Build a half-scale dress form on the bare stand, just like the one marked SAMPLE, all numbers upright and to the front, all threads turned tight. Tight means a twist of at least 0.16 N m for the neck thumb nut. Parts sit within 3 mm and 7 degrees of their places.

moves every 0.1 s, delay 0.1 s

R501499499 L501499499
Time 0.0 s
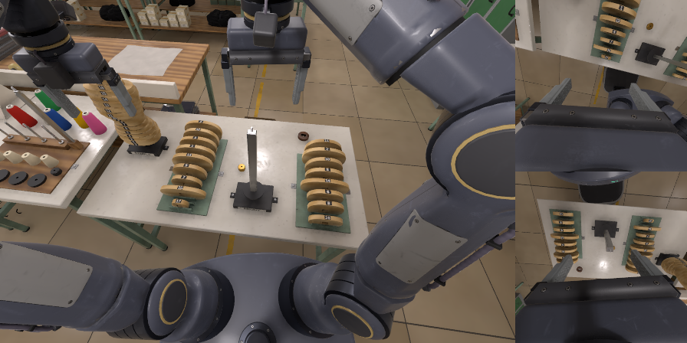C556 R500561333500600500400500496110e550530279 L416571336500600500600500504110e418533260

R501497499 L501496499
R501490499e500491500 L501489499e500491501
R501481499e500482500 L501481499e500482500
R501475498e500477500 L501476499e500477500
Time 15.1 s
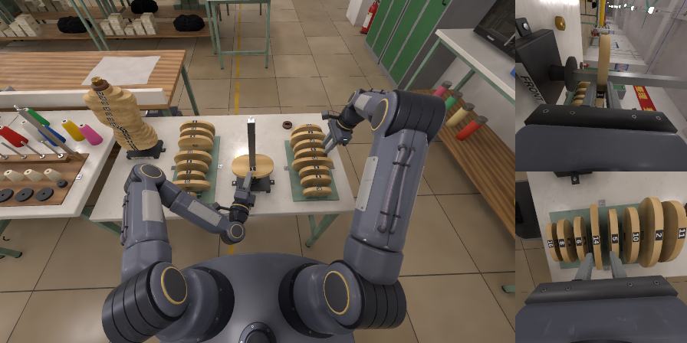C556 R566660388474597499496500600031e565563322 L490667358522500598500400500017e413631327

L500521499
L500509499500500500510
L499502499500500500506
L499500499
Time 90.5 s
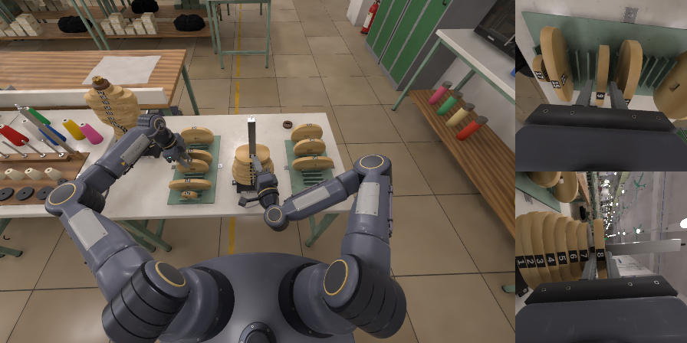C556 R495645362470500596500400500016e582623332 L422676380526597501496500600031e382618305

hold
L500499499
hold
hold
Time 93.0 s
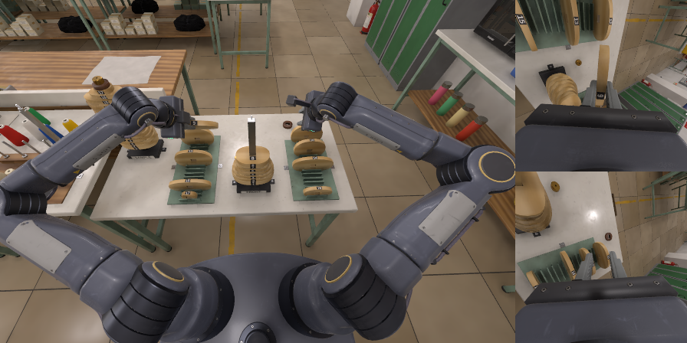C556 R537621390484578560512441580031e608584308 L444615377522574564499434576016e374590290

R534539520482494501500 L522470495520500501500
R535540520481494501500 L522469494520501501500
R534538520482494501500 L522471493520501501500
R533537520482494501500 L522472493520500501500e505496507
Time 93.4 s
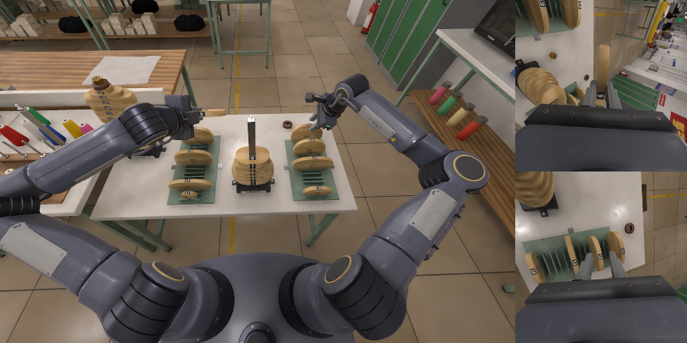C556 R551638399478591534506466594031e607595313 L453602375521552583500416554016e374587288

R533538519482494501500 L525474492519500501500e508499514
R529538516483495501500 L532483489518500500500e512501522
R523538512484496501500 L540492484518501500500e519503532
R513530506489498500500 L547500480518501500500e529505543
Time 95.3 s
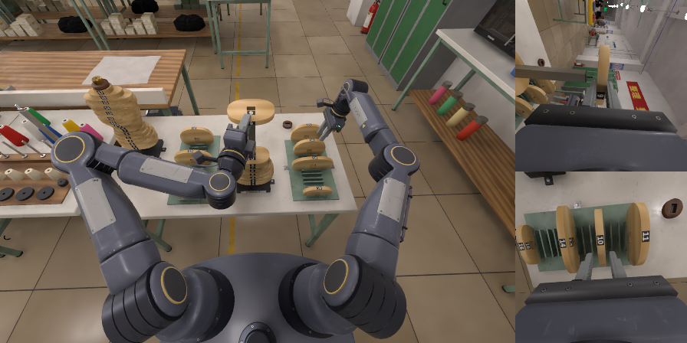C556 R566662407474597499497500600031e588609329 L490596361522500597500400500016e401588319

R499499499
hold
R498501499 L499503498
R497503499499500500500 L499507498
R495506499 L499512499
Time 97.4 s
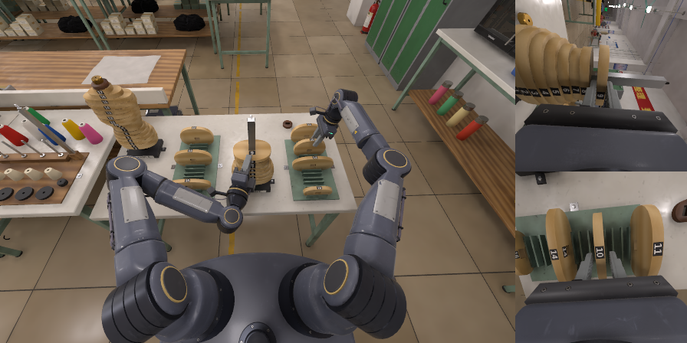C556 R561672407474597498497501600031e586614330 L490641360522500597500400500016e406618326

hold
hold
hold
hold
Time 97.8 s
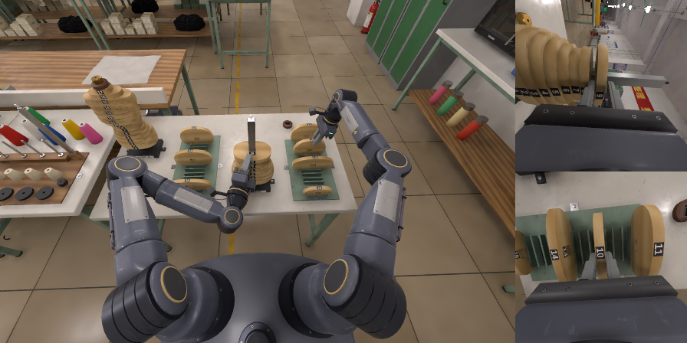C556 R561672407475597498497501600017e586614330 L490641360522500597501400499022e406618326

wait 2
R500492499 L498500494
R500484499 L497498490499500500500
R499470499 L492493486497500500500
R499458499 L487485486495500499508
R499447499 L481474493491498499500
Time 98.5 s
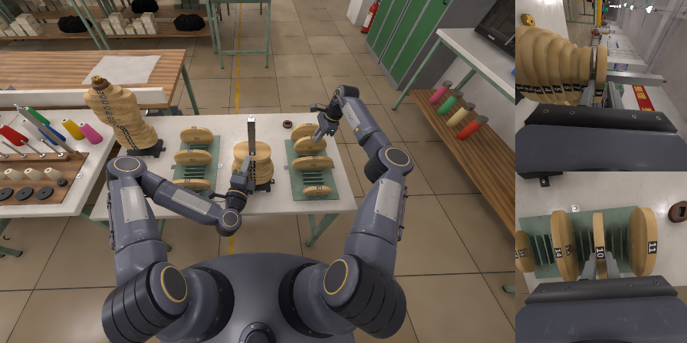C556 R561666407475597498497501600017e586611330 L489640357522502597501400502023e405617325

R499445497 L478467502488497500500
R497448497503500501500 L479476513484495502500
R494454495505500501500 L480483521483493503500e482467483
R490464491510499501500e524485484 L482487525483492503500
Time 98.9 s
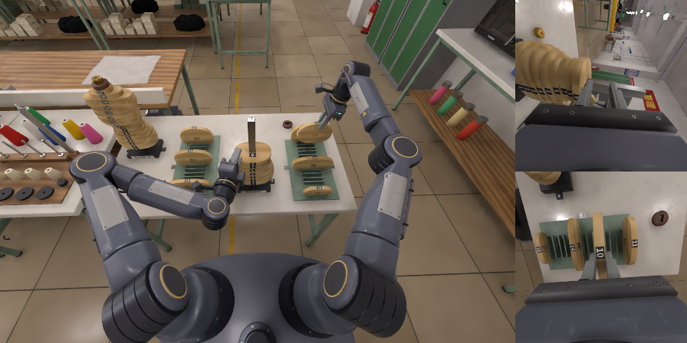C556 R561645407474597500497499600017e585600330 L481630358518519596501402519031e396603319

R485474488515499501500e536493475 L483490525483492503500
R482479485518499501500e539498471 L483490526482492503500
R481479483519499502500e534495472 L483489525482492504500
R480480483519499502500e529495473 L482490524483492504500
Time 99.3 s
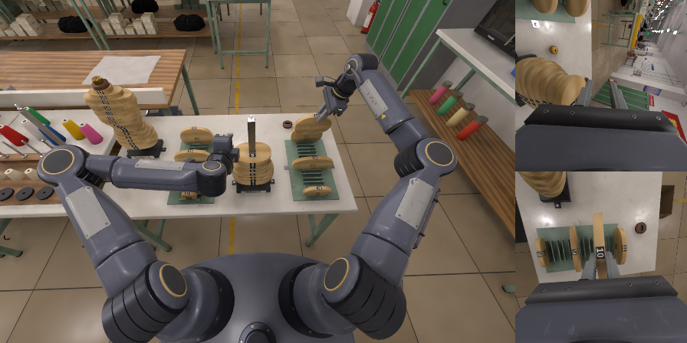C556 R555633403474595518495480598017e598595321 L473625370506543590502410543031e392593314

R480479483519499502500 L482489524483492503500
R480479484519499501500 L482490524483492503500
R480479484519499501500 L480493524482492502500
R479479483519499502500 L475502522482495500500e502503503
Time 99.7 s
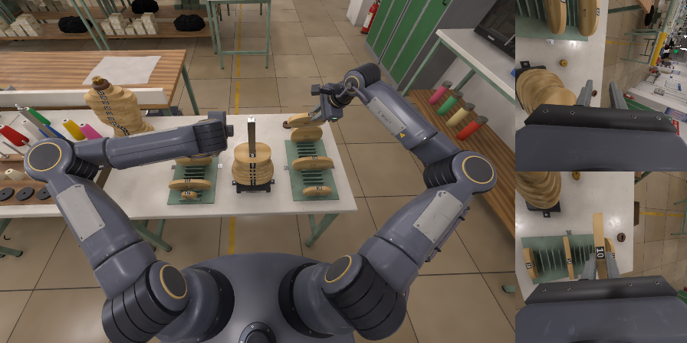C556 R547624397472585543495453588017e609593310 L466621380493565576499424565031e395585313

R479479483520498502500 L469513520483499496500e491516499
R479478483520498501500 L462523518483502493500e483522494
R480478483519499501500 L459528517484503492500e482525493
R479477482519499501500e507498489 L457531517484504491500e485528495
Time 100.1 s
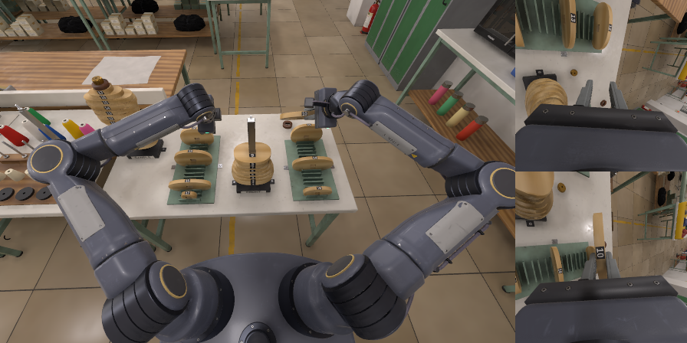C556 R539616390469569565494430572017e615590301 L454626389495582557495443582031e392589313

R480478482519499501500 L458531517484504491500e491527499
R480478482519499502500 L458530516484504491500e498525504
R480477481519499502500 L459529516483504491500
R478476478519499501500 L459528516483503491500
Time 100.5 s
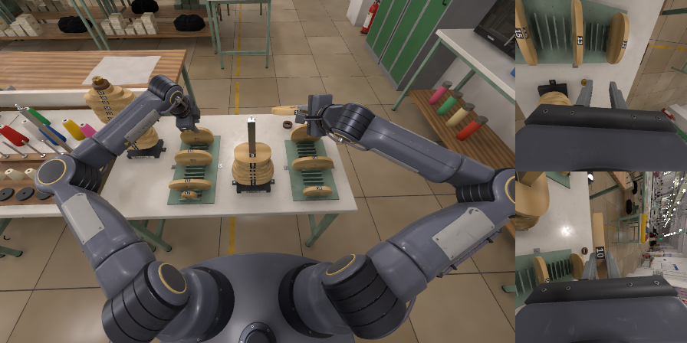C556 R530607383467548581495413550017e617589297 L436639397509593535493465593031e388600312

R477476476518500501500 L461527516485503492500
R473477472518501501500e489507520 L466529513486503493500
R471479471517502502500 L474529509487502494500
R465486472516503502500 L484526505490501497500
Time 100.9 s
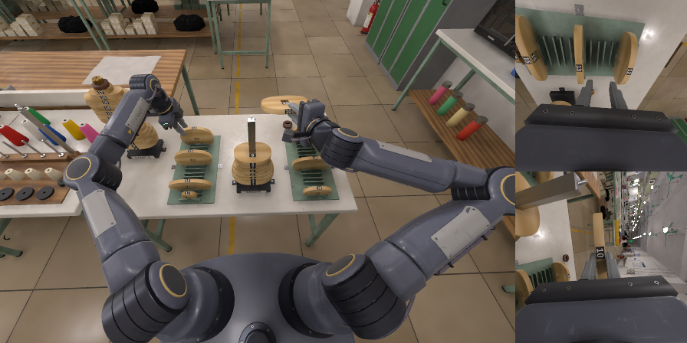C556 R521597373467525591497403525017e616591301 L420651404522597512495489599031e396607320

R458495474514503501500e456496549 L493520500493501499500
R457501477511502501500e449498549 L498511498
R461504480509501501500e448500542 L499504499499500501500
R472504486506501500500
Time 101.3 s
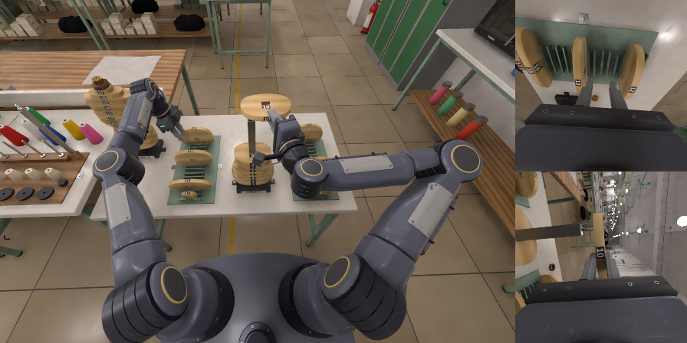C556 R504594362470505595500400506017e599590319 L416660404526596501497500600031e406610326

R483503491
R493501496501500500500
hold
hold
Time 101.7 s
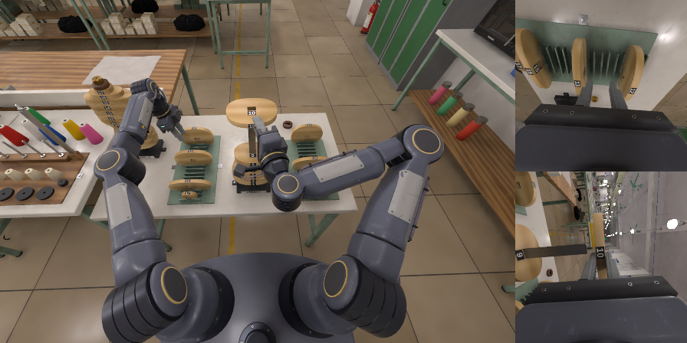C556 R496596358471500596500400500017e587589327 L416661405526597501496500600031e406610326

hold
hold
L501499498
R501499499
L501499498
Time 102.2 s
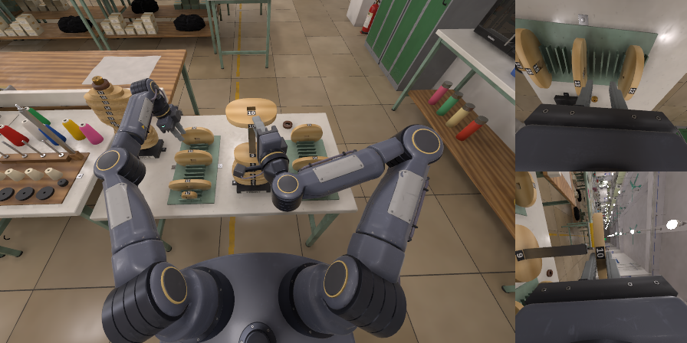C556 R496596358470500595500400500017e587590327 L416661405526597501496500600031e406610326

hold
hold
R500503499
R500507499
R500512499
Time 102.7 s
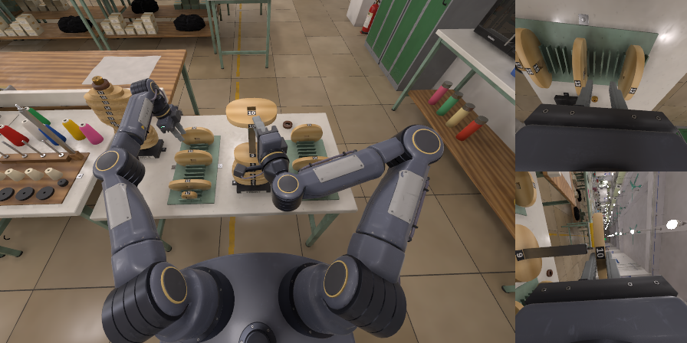C556 R496597358470500595500400500017e587590327 L416661405526597501496500600031e406610326

R500515499
R500520499
R500526499
R501535499e497528507
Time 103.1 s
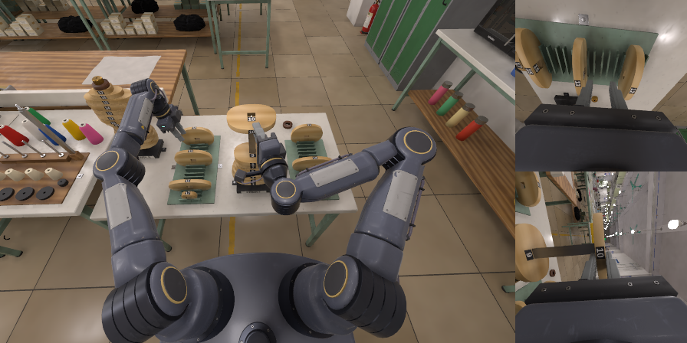C556 R496603359470500595500400500017e586594328 L416661405526597501496500600031e406610326

R501543499
R501548499
R500547499
R500543499
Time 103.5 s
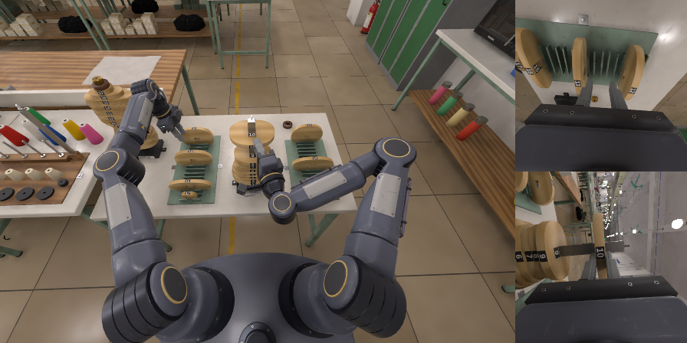C556 R496620359470500595500400500017e584606331 L416661405526597501496500600031e406610326

R500535499
R501523499
R501513499500500500510
R501505498500500500506
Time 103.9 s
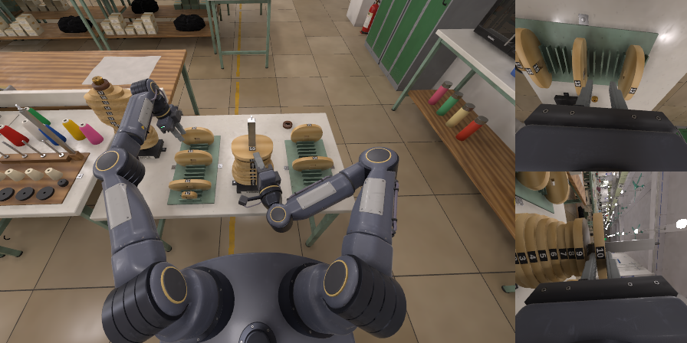C556 R496636358470500595500400500017e582616332 L416661405526597501496500600031e406610326

hold
hold
hold
hold
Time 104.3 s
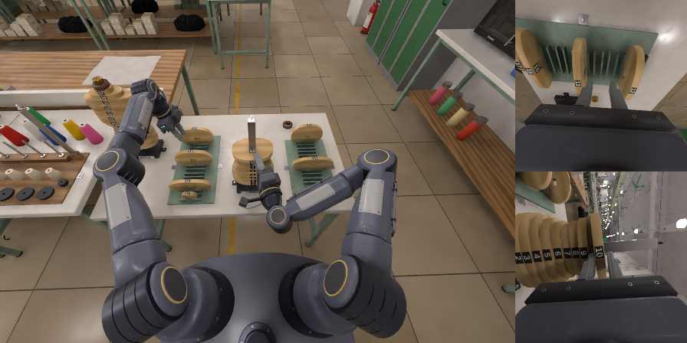C556 R496637358470500595500400500022e582617332 L416661405526597501496500600031e406610326

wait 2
R502500495
R504499491
R509493486497500500500
R514485486494500500509
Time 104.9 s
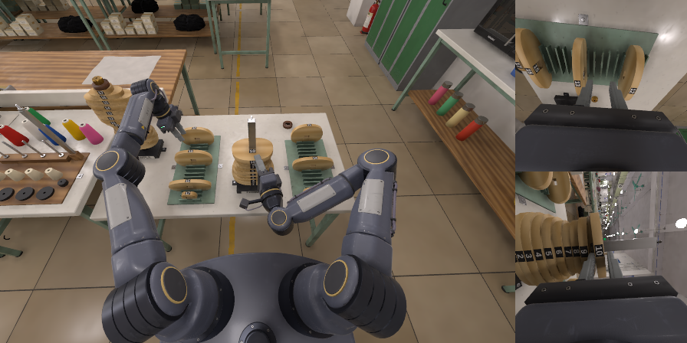C556 R497637356470500595500400500023e582617332 L416661405526597501496500600031e406610326

R519475497490501500500
R522469510487502500500e536465478 Le503499501
R521479526484503500500
R519489538482504501500
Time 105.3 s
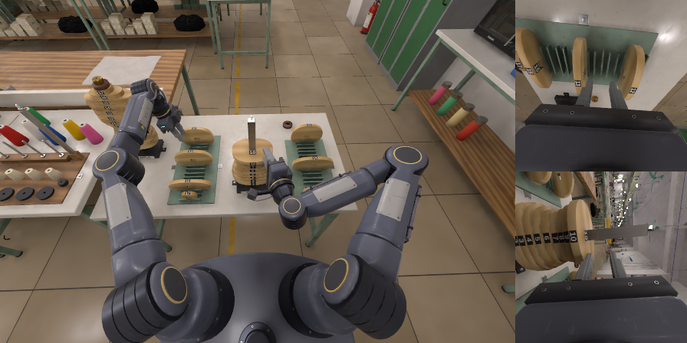C556 R505627358472517595499401517032e592607327 L416661405526597501496500600031e406610326

R517495545481505501500e520476480
R516495547481506501500e511480487
R516495547481506501500e505482492
R517496547481505500500e497483497
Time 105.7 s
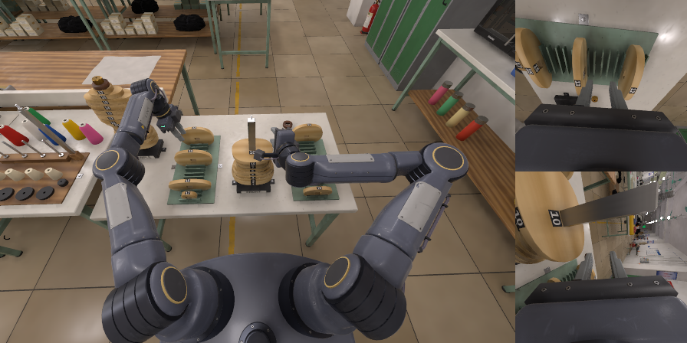C556 R511625377479541589503410543032e601596319 L416660405526597501496500600031e406609326

R517496546480505501500e493488502
R516496544481505501500e488491507
R519499540481504501500e487496509
R524505533481502500500e489501509
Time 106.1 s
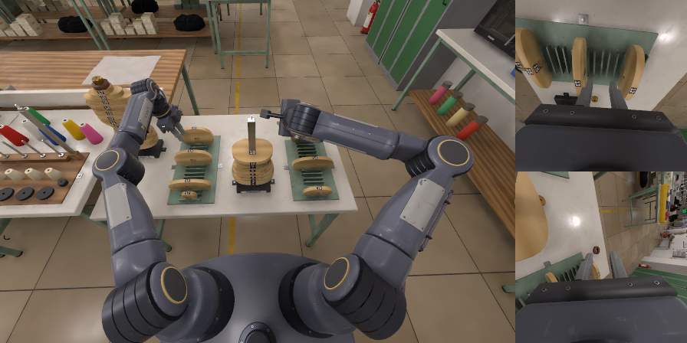C556 R518623397485565575508425566032e599590319 L416660405526597501496500600031e406609326

R532514523481500501500e499510504
R539523514481497502500e506516500
R544528507482495502500e508521500
R546530505481495502500
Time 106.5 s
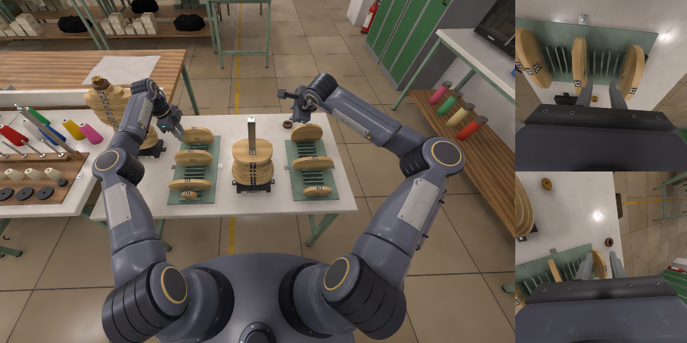C556 R533631406483583554508447584032e598593320 L416660405526597501496500600031e406609326

R545529504481495502500
R545529505481495501500
R544528505482495501500
R544529505481495501500
